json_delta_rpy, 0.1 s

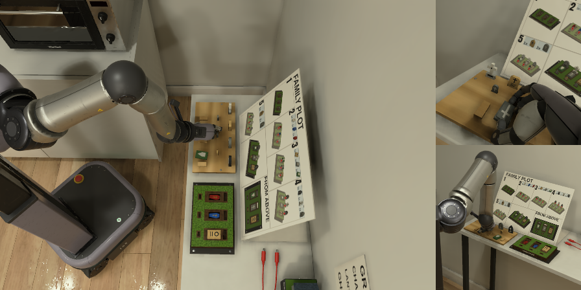R 468 -347 12, 41 31 -86, 60 -80 -1, 21, tips 14 16 90, 14 62 91, 6 37 61, -8 34 54. Base. Camera 65 -764 1065, 32 30 -90, 68 -74 0

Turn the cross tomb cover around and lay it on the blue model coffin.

{"arm": {"grip": 0.07, "thumb": {"thumb_x": 0.4, "thumb_y": 1.2, "thumb_z": -0.3}, "index": {"index_x": 0.4, "index_y": -1.2, "index_z": 0.0}, "middle": {"middle_x": 0.0, "middle_y": 0.1, "middle_z": -2.4}, "ring": {"ring_x": 0.0, "ring_y": 0.1, "ring_z": -1.4}}}
